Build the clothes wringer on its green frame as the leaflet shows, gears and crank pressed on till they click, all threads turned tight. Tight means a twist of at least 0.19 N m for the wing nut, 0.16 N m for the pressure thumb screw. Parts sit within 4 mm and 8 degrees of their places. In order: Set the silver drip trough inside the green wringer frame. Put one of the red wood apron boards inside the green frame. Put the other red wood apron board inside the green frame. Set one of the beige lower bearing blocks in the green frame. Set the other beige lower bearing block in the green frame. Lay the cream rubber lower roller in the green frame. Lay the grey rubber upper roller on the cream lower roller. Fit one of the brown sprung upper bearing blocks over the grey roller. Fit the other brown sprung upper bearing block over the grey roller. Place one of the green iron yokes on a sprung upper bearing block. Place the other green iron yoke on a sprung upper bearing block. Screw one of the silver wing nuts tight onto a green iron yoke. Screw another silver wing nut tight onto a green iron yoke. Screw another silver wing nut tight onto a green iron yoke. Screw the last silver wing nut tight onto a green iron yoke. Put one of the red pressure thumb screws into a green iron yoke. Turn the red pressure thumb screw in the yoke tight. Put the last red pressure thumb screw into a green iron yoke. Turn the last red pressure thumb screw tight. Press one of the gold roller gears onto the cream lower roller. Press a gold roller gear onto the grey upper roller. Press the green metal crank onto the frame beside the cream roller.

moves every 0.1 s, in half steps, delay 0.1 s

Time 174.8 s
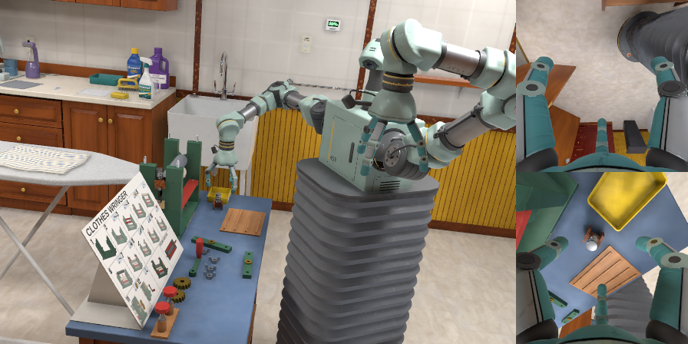C520 R483684703501600500599499510107t500439646i553531646m446531647e534598744 L572578493500600500463500593142t500582647i571459647m429459647e640537497

Ri495497501m505497501
Rt500502500i497498501m504498501
Ri497498501m504498501
Rt500499500i496498501m504498501
Rt500499500i496498501m504497501
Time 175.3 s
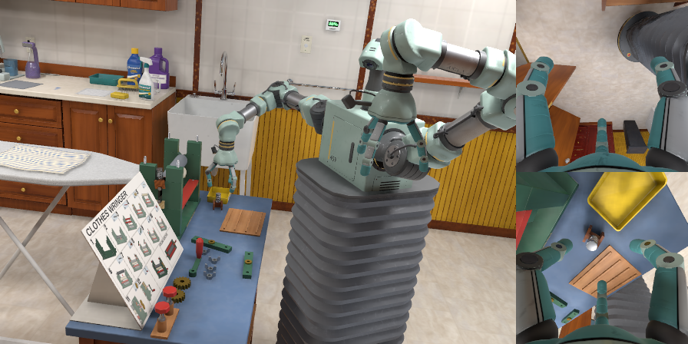C520 R483684703501600500599499510091t500444646i545526647m455526648e534598744 L572578493500600500463500593142t500582647i571459647m429459647e640537497

Ri496498501m504497501
Ri496497500m505497500
Ri495497500m505497500
Ri495497500m505497500
Rm504498500
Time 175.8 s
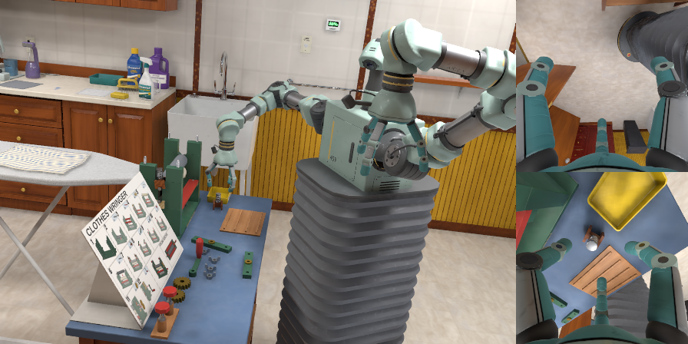C520 R483684703501600500599499510082t500444647i539523648m461522648e534598744 L572578493500600500463500593142t500582647i571459647m429459647e640537497

Ri496498500m504498500
R503500500i496498500m504498500
R503522500499502502500m504498500
R503548500i496498500m504498500
R503572500i496498500m504498500
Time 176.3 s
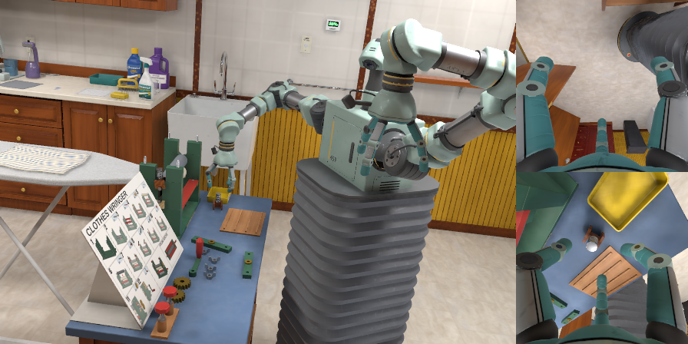C520 R483686703500600500600500510073t500444647i534520648m467519648e534598744 L572578493500600500463500593142t500582647i571459647m429459647e640537497

R501580498i496498500m504498500
R503574500i496498500m504498500
R503560500i496498500m504498500
R503536500i496498500m504498500
Ri496497500m504497500
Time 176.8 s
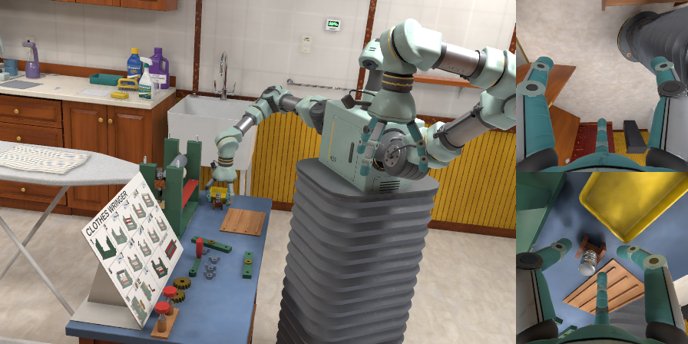C520 R483701703500600500600500509065t500444647i528517648m473516648e528603741 L572578493500600500463500593142t500582647i571459647m429459647e640537497

Ri496497500m504497500
Ri496497500m505497499
Ri496497499m505497499
Rt500511500i495497499m505497499
Rt500509500i495497499m505498499
